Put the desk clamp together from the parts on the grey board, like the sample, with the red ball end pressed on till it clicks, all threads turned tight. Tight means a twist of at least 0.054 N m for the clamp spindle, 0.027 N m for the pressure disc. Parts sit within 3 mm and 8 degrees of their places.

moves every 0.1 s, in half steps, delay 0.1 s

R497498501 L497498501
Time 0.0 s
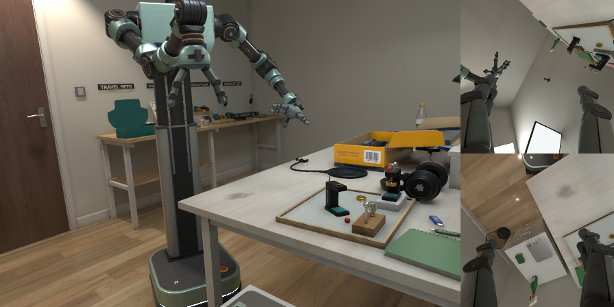C511 R475501477500600500593500538126t500425646i512574647m488574647e435468541 L559524571473507404588543478126t500575645i512426647m488426647e547467680

B502502496
B507506486
B514512472
B521518459
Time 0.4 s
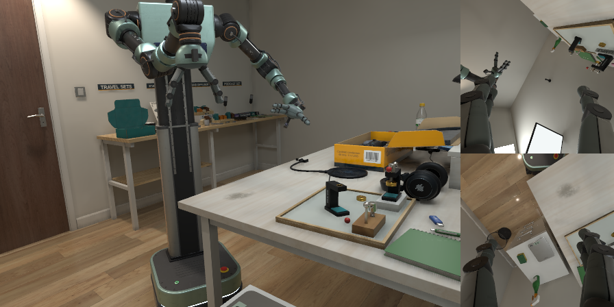C511 R473501475500600500594500535126t500425646i512574647m488574647e435468540 L559523567470507405587543476126t500575645i512426647m488426647e549467677

R502502497 B527523447
B532526438
B534528432
B537530428
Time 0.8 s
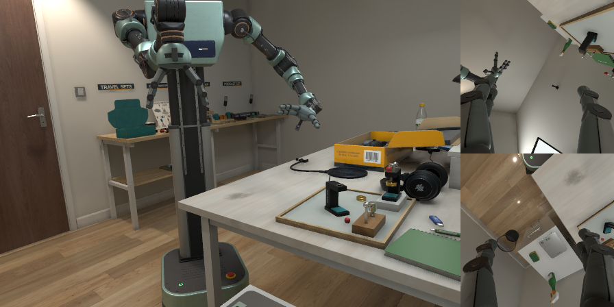C511 R462501463500600500598500519126t500425646i512574647m488574647e434468534 L562524539454507411581543461126t500575645i512426647m488426647e568467653

B538530426
B537529427
B535528430
B531525439
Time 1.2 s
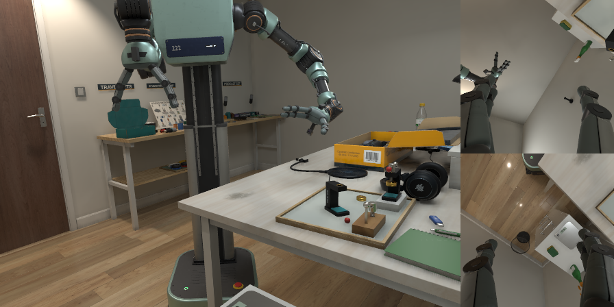C511 R442501450500600500600500497126t500425646i512574647m488574647e432468526 L557524503436507424571543444126t500575645i512426647m488426647e589467612

B526522448
B520517460
B513511472
B506505487
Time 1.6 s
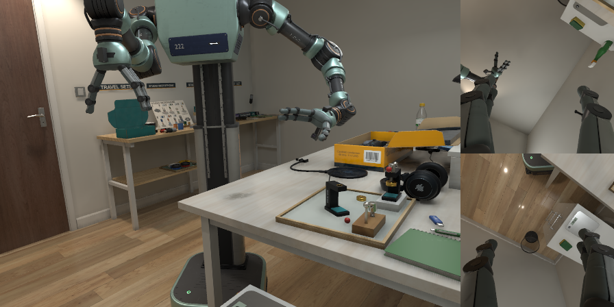C511 R429502444500600500598500483126t500425646i512574647m488574647e429469521 L550524479425507434562543435126t500575645i512426647m488426647e598467581

L497494508
hold
hold
hold
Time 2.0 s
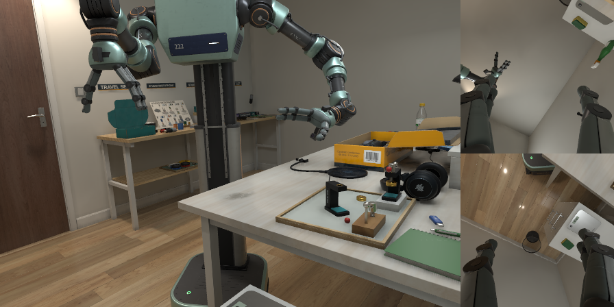C511 R427501445500600500598500481126t500425646i512574647m488574647e428469520 L548523479425507435561543434126t500575645i512426647m488426647e598466576

hold
hold
hold
hold
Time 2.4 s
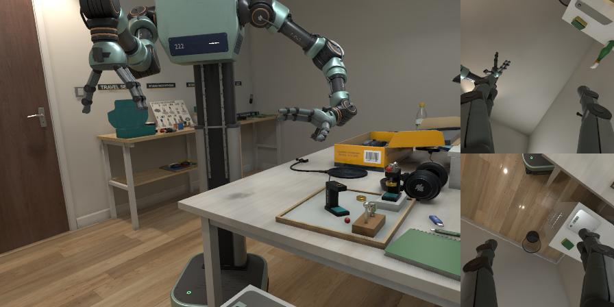C511 R427501444500600500598500481126t500425646i512574647m488574647e428468520 L549524478425507435561543434126t500575645i512426647m488426647e598467576

hold
hold
R499506502e499504497 L499504502e498508499
R499520502e499518497 L499518502e498524499
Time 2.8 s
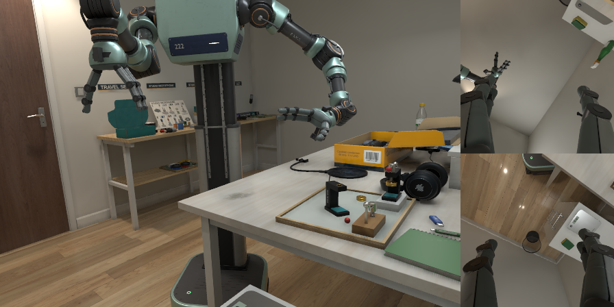C511 R427501445500600500598500481126t500425646i512574647m488574647e428468520 L549524478425507435561543434126t500575645i512426647m488426647e598467576

R498534503e498534499 L499534502e497540501
R498544503e500542500 L499544502e494550501
R499546502e500542500 L499546502e493552500
R499540502e498538499 L498542503e496546499
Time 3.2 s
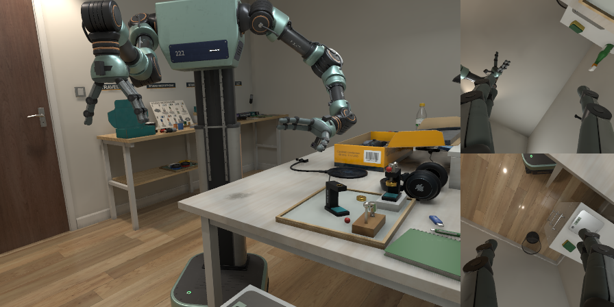C511 R427510445500600500598500481126t500425646i512574647m488574647e428475520 L549532478425507435561543434126t500575645i512426647m488426647e597474576

R498532503e499538497 L498532503e506534499
R498514503e501524496 Le509514497
L499500502
hold
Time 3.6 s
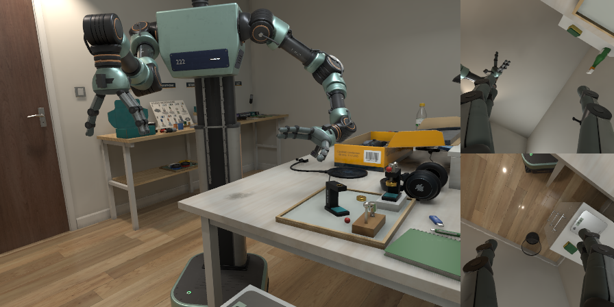C511 R427516444500600500598500481126t500425646i512574647m488574647e428483520 L549538478425507435561543434126t500575645i512426647m488426647e598481576

hold
hold
L500500500t500497500i500504500m500504500
L504500498t500488500i500512500m500512500
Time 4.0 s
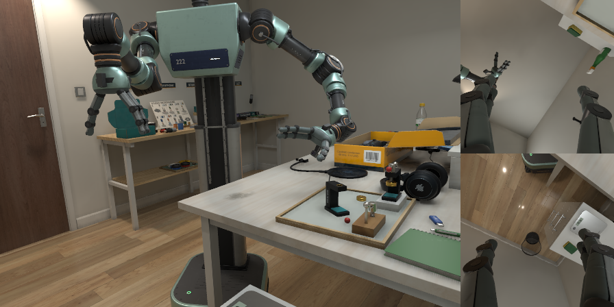C511 R427515445500600500598500481126t500425646i512574647m488574647e428482520 L549538478425507435561543434126t500575645i512426647m488426647e598481576

Lt500488500i500512500m500512500
Lt500489500i500511500m500511500
L499498502t500493500i500511500m500511500
Lt500494500i500511500m500511500
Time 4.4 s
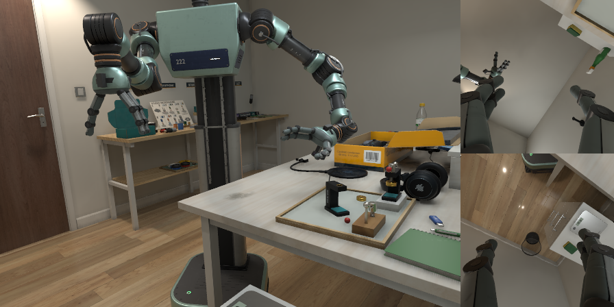C511 R427516444500600500598500481126t500425646i512574647m488574647e428482520 L549538478425507435561543434106t500562646i512440647m488440647e598481576

Lt500495500i500511500m500511500
Lt500494500i500511500m500511500
Lt500493500i500511500m500511500
Lt500492500i500511500m500511500
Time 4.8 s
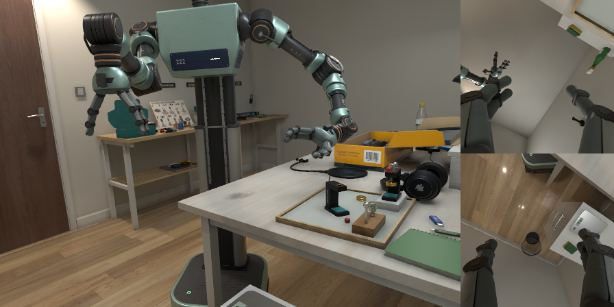C511 R427516444500600500598500481126t500425646i512574647m488574647e428482520 L549538477425507435561543434086t500555646i512453647m488453647e598481576

Lt500491500i500511500m500511500
Lt500491500i500512500m500512500
L499498497500498500500t500491500i500512500m500512500
L505498484502494501500t500491500i500512500m500512500
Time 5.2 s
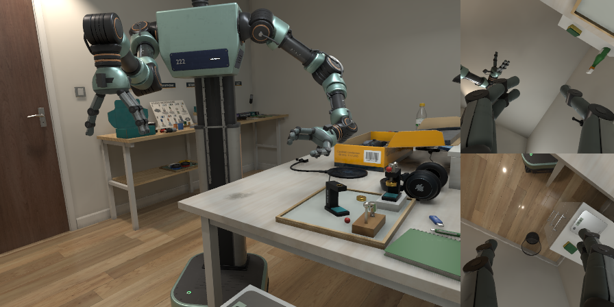C511 R427516445500600500598500481126t500425646i512574647m488574647e428482520 L549538477425507434562543434063t500545646i512466647m488466647e598481576

L512496463505488503500t500490500i500506500m500506500
L520492444507482504500t500489500i500505500m500505500
L528490425510476507500t500488500
L537486410512470510500t500496499i500504499m500504499
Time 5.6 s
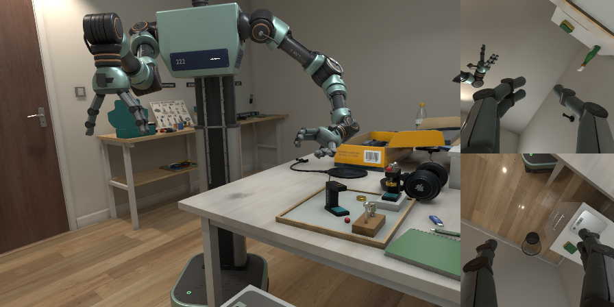C511 R427515445500600500598500481126t500425646i512574647m488574647e428482520 L553538467432508427567547443043t500534646i512474647m488474647e597484574

L545480398513464513500t500486496i500512497m500512497
L553474389515460517500t500496499i500502499m500502499
L560468386516458523500t500486497i500508498m500508498
L566462385516454530500t500502501i500494501m500494501
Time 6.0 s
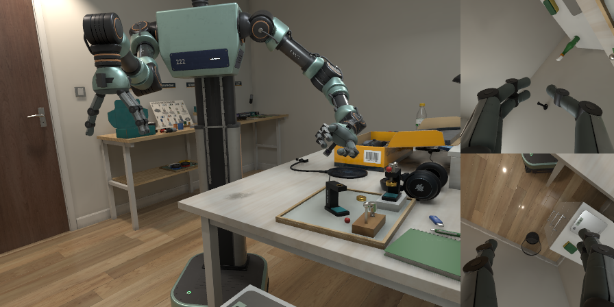C511 R427516444500600500598500481126t500425646i512574647m488574647e428482520 L564534444452510413572561467025t500523644i512481645m488481645e594488566

L569456387516452534500t500503501i500495501m500495501
L568452396514452538500
L567450405513454542500t500503501i500497501m500497501
L561450413514454545500
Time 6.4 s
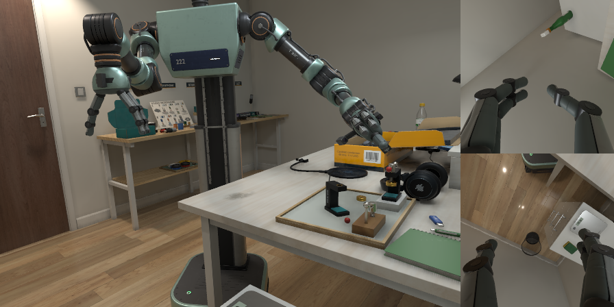C511 R427516444500600500598500481126t500425646i512574647m488574647e428482520 L580525420481512403559581498031t500525645i512477646m488477646e590492554

L556452425511458545500
L550454435509462544500
L539456447509466542500
L530462458508470539500
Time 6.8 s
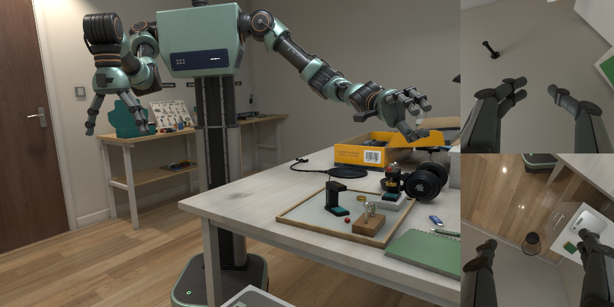C511 R427516444500600500598500481126t500425646i512574647m488574647e428482520 L592515403505518402527594518033t500525645i512476647m488476647e586493541

L524464468506474535500
L517470478503480528500
L513476484503486521500
L507484490502490516500
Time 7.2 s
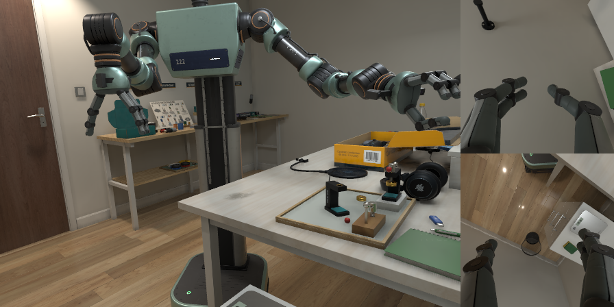C511 R427516444500600500598500481126t500425646i512574647m488574647e428483520 L598509396517525405499597525033t500525645i512476647m488476647e582492533

L502490497500494507500
hold
L498496503
hold
hold
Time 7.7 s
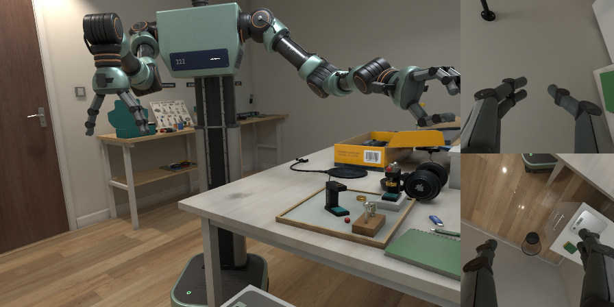C511 R427516444500600500598500481126t500425646i512574647m488574647e428483520 L599508395519526405493597525033t500525645i512476647m488476647e581491530

hold
hold
L497494505
L496494507
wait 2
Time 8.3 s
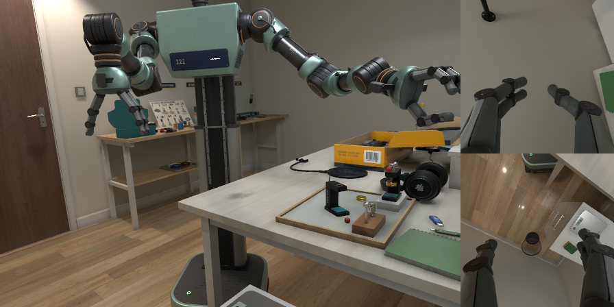C511 R427516444500600500598500481126t500425646i512574647m488574647e428483520 L598508395519526405493597525033t500525645i512476647m488476647e582491531

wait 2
L499502504502498504500
L506512506507492512500
L511526509511486519500
L515540514516482527500
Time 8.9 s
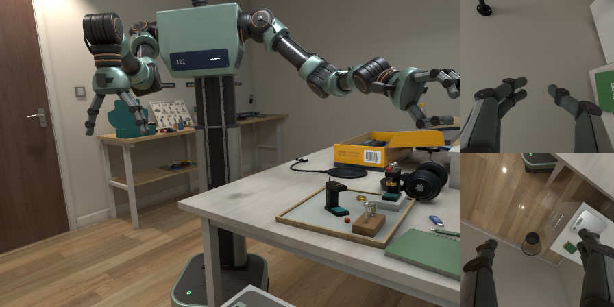C511 R427516444500600500598500481126t500425646i512574647m488574647e428483520 L599510396521530407487595528033t500525645i512476647m488476647e581491530

L516552520521476533500
L514560526525470538500
L509566534528466545500
L500572543531462547500
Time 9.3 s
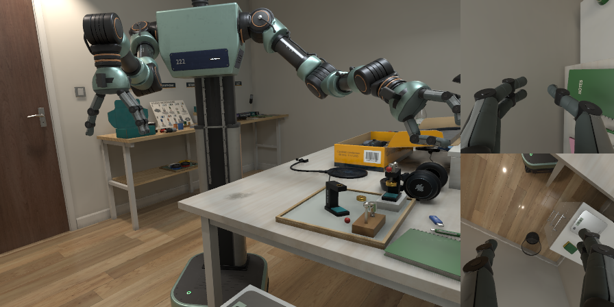C511 R427516444500600500598500481126t500425646i512574647m488574647e428483520 L603523400527552419456582538033t500525645i512476647m488476647e579492528

L492572549533458548500
L482572557537454550500
L474564562539454547500
L465556568541454543500
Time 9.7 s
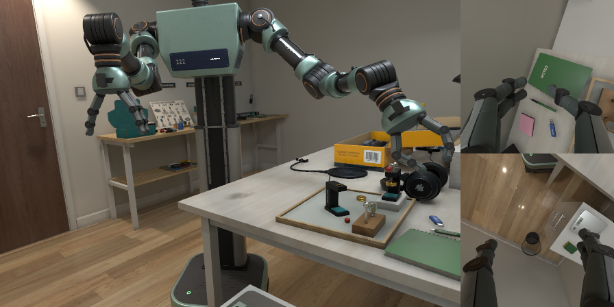C511 R427516444500600500598500481126t500425646i512574647m488574647e428483520 L601540412525580445419549534033t500525645i512476647m488476647e576492524

L460544569540458538500
L455534569537460534500
L454524563535464530500
L458516556534468525500
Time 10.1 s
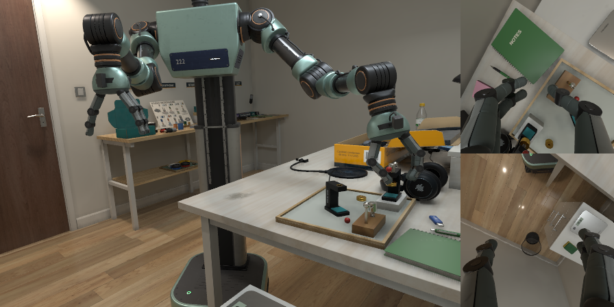C511 R427516444500600500598500481126t500425646i512574647m488574647e428483520 L592550427512596476402516515033t500525645i512476647m488476647e573491520

L462506547530474520500
L468502539523480515500
L477498528515486510500
L488498518509492504500
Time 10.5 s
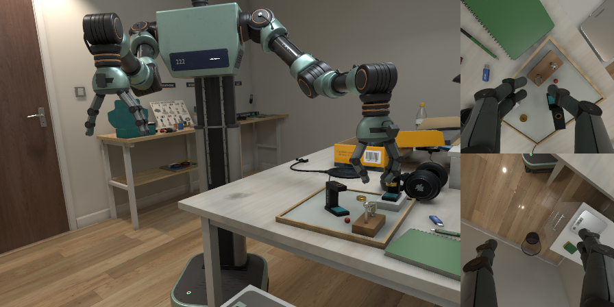C511 R427516444500600500598500481126t500425646i512574647m488574647e428483520 L584553436501600497400501498033t500525645i512476647m488476647e570491517

hold
hold
hold
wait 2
L498510503t500498500i500502500m500502500
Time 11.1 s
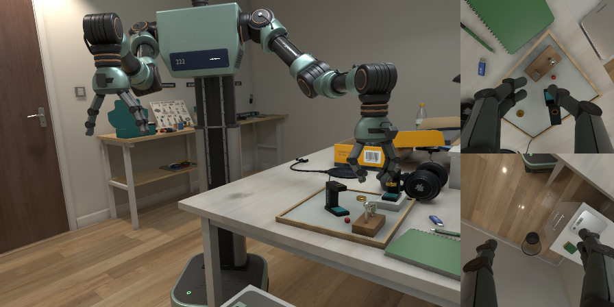C511 R427516444500600500598500481126t500425646i512574647m488574647e428483520 L583553437500600500400500496033t500525645i512476647m488476647e570491516

L498526503499500502500t500494499i500505499m500505499
L498542503t500498499i500502499m500502499
L499550502t500501500i500499500m500499500
L499548502t500502501i500498501m500498501
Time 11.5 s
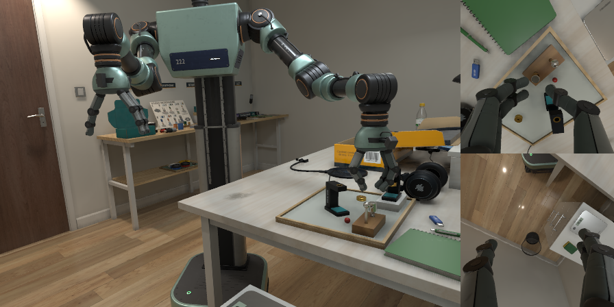C511 R427515444500600500598500481126t500425646i512574647m488574647e428483520 L583560438499600500400499496026t500522645i512479646m488479646e568491516

L499536502
L498530503
L498524503
L499514504
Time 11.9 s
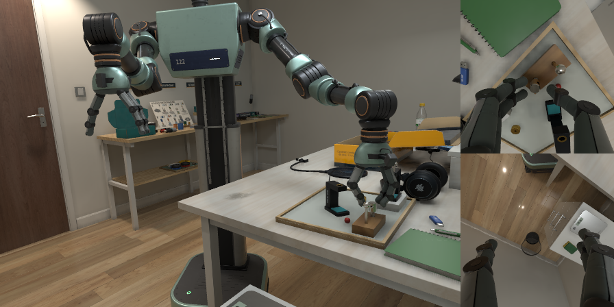C511 R427516444500600500598500481126t500425646i512574647m488574647e428483520 L583569437499600500400499496030t500524646i512477647m488477647e565491513

hold
hold
Lt500495500i500505500m500505500
Li500506500m500506500
Lt500495500i500506500m500506500
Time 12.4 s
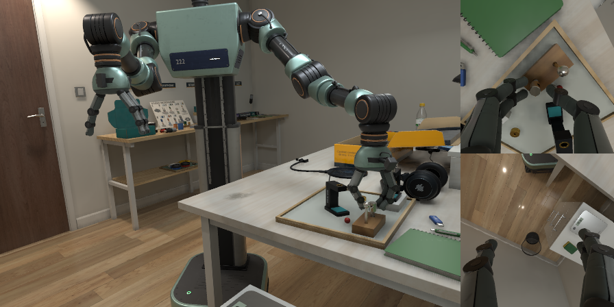C511 R427516444500600500598500481126t500425646i512574647m488574647e428483520 L584570437499600500400499496027t500522646i512478647m488478647e564491512

L498496503t500495500i500506500m500506500
Lt500495500i500506500m500506500
Lt500495500i500506500m500506500
Lt500495500i500506500m500506500
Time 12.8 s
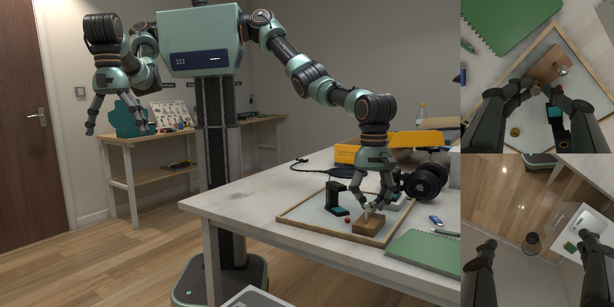C511 R427516444500600500598500481126t500425646i512574647m488574647e428483520 L583570437500600500400500496014t500516646i512485647m488485647e564491512

Lt500495500i500506500m500506500
Lt500498499i500502499m500502499
Lt500494497i500505497m500506497
Lt500489495i500508496m500509496
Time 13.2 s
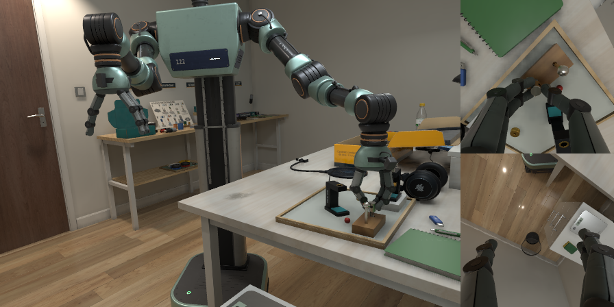C511 R427516444500600500598500481126t500425646i512574647m488574647e428483520 L584570437500600500400500496010t500514646i512488648m488488648e564491512

Lt500486493i500510495m500511495
Lt500487494i500509496
Li500510496
Lm500511496
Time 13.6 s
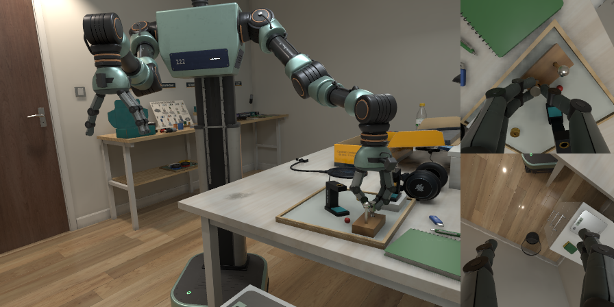C511 R427515444500600500598500481126t500425646i512574647m488574647e428483520 L584570437500600500400500496006t500512645i512489646m488489647e564491512

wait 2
L498480503
L498464503500498500500
L496452507500490500500
L492446512500478500500
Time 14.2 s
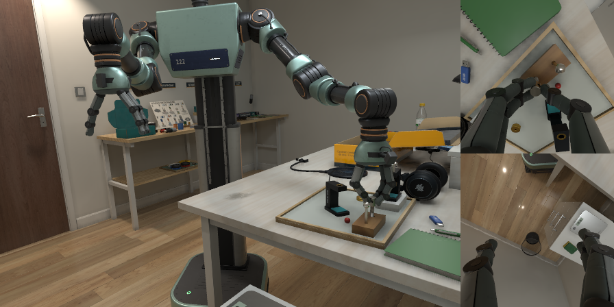C511 R427516444500600500598500481126t500425646i512574647m488574647e428483520 L583566437500600500400500495006t500512645i512489646m488489647e565491514

L483442530500460500500
L470440545500442500500
L462442559500432500500
L458448564500430500500
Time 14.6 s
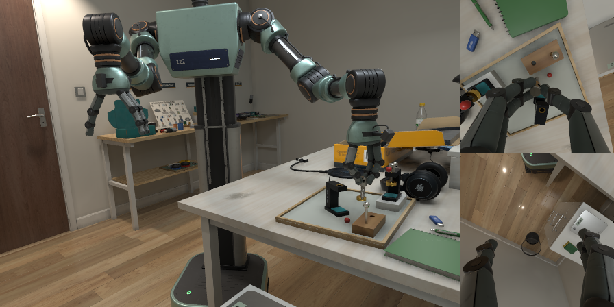C511 R427516444500600500598500481126t500425646i512574647m488574647e428483520 L579554444500600499408500462006t500512645i512489646m488489647e572494523

L460460562502430501500
L464472555502434501500
L476490537502448501500
L487504520502464501500
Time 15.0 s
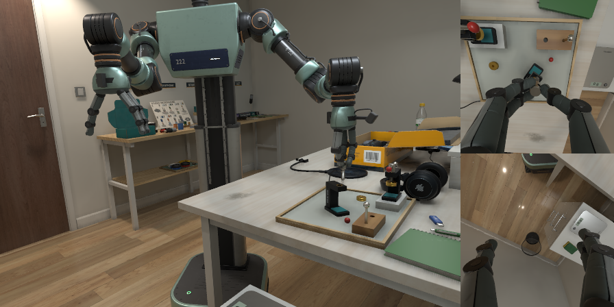C511 R427515445500600500598500481126t500425646i512574647m488574647e428482520 L571547456501600500436500423006t500512645i512489646m488489647e579496535

L493506510500480500500
L497502505500492500500
hold
hold
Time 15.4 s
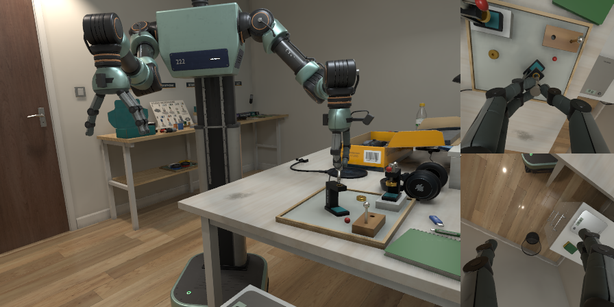C511 R427516444500600500598500481126t500425646i512574647m488574647e428482520 L570548458500600500447500415006t500512645i512489646m488489647e580496537

L500502500503504499500
L500508500507508497500
L499510502507506497500
L499508502
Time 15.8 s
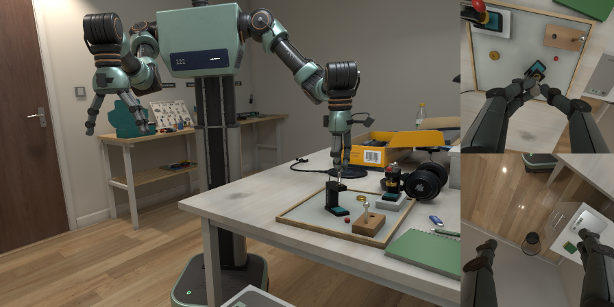C511 R427516444500600500598500481126t500425646i512574647m488574647e428482520 L570550458501600503444504417006t500512645i512489646m488489647e578497535

L499508502
L498506503
L498502503
hold
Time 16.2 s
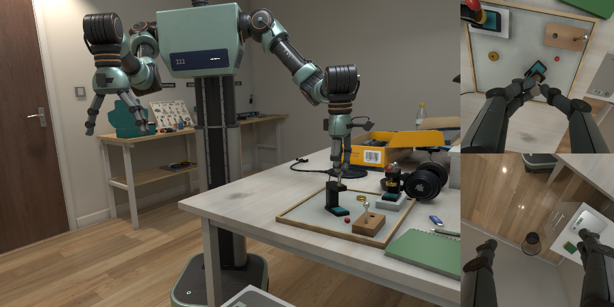C511 R427515444500600500598500481126t500425646i512574647m488574647e428482520 L570552458502600504444504417006t500512645i512489646m488489647e576498535

hold
L498500503500548500500
L497502505500596500500
L497504505500614500500
L498506506500616500500
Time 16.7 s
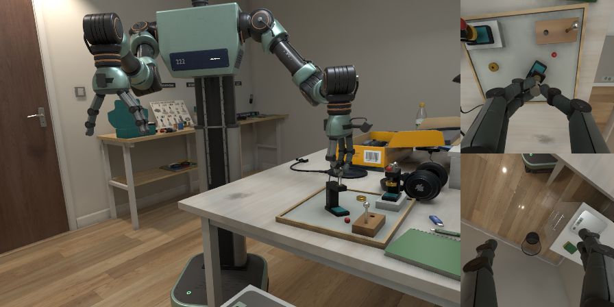C511 R427516444500600500598500481126t500425646i512574647m488574647e428482520 L570552457503600503420504440006t500512645i512490646m488489647e576499535

L498506506500614500500
L498506506500612500500
L500506507500614500500
L501506506500614500500
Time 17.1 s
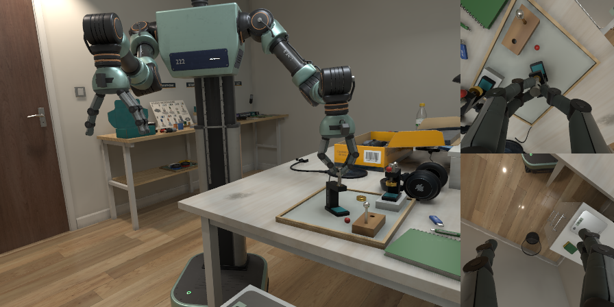C511 R427515445500600500598500481126t500425646i512574647m488574647e428482520 L570552458505600500402505522006t500512645i512489646m488489647e577499537

L501508506500616500500
L501506506500616500500
L502506504502616501500
L502508504502614501500
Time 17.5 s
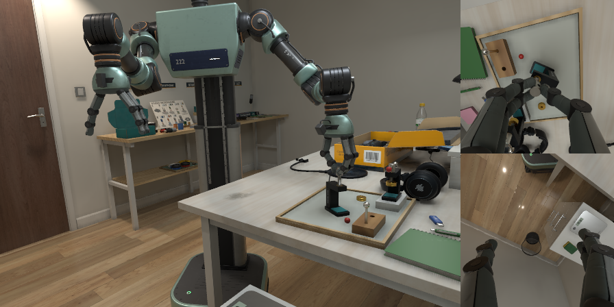C511 R427515445500600500598500481126t500425646i512574647m488574647e428482520 L570552459503600496453505588006t500512645i512490646m488489647e579498540

L502508504500614500500
L502506504500616500500
L503506502500614500500
L502508501500610500500
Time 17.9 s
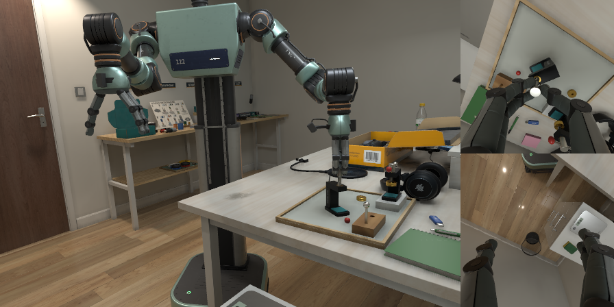C511 R427515445500600500598500481126t500425646i512574647m488574647e428482520 L571553459499600495535505594006t500512645i512490646m488490646e581496540

L502508501500608500500
L502506501502608501500i500508497m500511495
L500508500503612499500
L500508500501610498500
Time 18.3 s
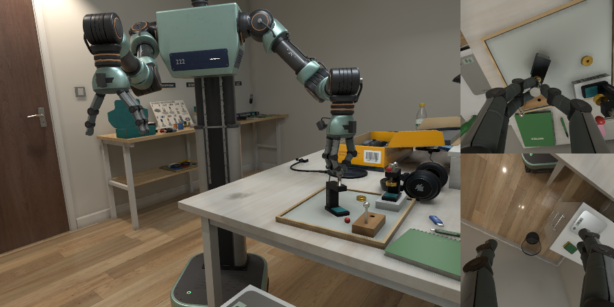C511 R427515445500600500598500481126t500425646i512574647m488574647e428482520 L571553458496600497592505539006t500512645i512490646m488490646e582496539

L500506500500608500500
L497508501500608500500
L497508501500612500500
L497508501500614500500t500489496m500510496
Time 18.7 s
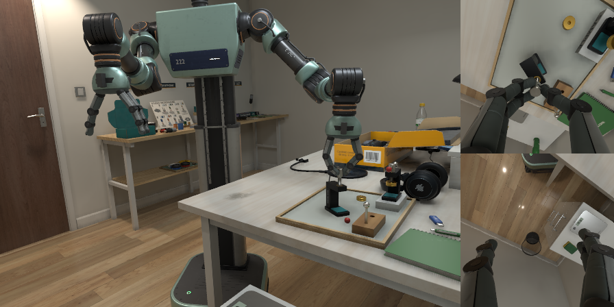C511 R427515445500600500598500481126t500425646i512574647m488574647e428482520 L571553458496600501591504460006t500512645i512490646m488490646e580496537

L497508501500616500500t500495498i500504499m500505498
L496508502500614500500t500501500i500500501m500501500
L496506502500584500500t500502500i500498500m500498500
L498502503500538500500t500503500i500497500m500497500
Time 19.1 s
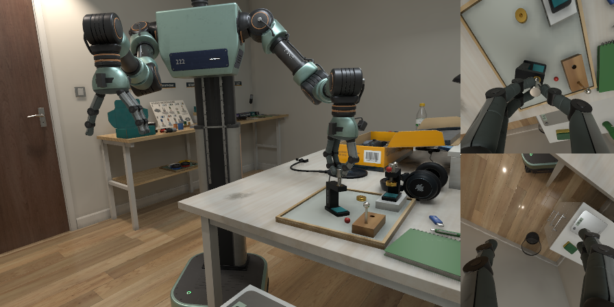C511 R427515445500600500598500481126t500425646i512574647m488574647e428482520 L571553457498600504530504405007t500513645i512489646m488489646e577497535

L501500503501480498500t500503500i500496499m500495500
L501498503501428496500t500509500i500490500m500489501
L499496504499400494500t500509500i500487500m500486500
L499494504499390494500i500491500m500489500
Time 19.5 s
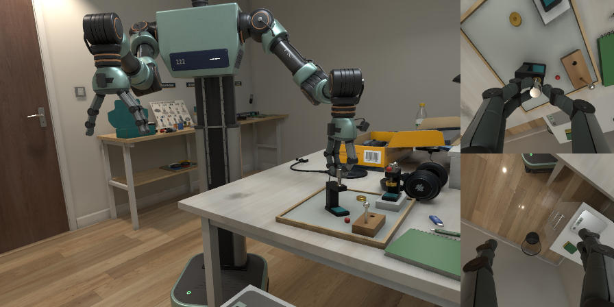C511 R427516444500600500598500481126t500425646i512574647m488574647e428482520 L571554457498600504537505407016t500518645i512485646m488485646e577498535

L499494504499392497500m500495500
L499494504499392497500i500499500
L499496504499390497500t500501501
L499496504498390496500m500501500
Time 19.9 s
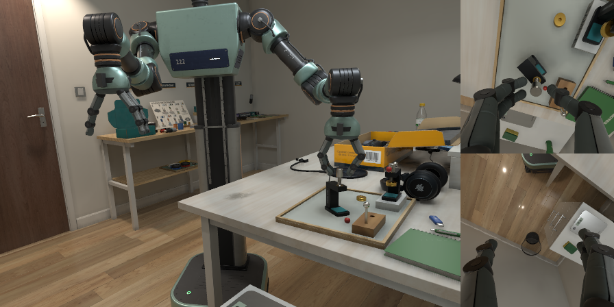C511 R427515445500600500598500481126t500425646i512574647m488574647e428482520 L571553458499600503593502464032t500525645i512476646m488475646e578497536

L498496506499390497500
L497496505499390497500
L497496505498390499500
L497496505498390499500
